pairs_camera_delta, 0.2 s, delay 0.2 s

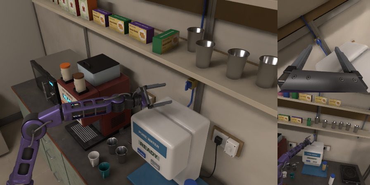R 131 4 1134, 93 -18 31, 28 90 -34, 80. Camera 2066, -1 -83 -56

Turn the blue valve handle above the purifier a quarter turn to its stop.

position x=+46 y=-15 z=+25 rotation rx=-24.3 ry=-1.2 rz=-18.4
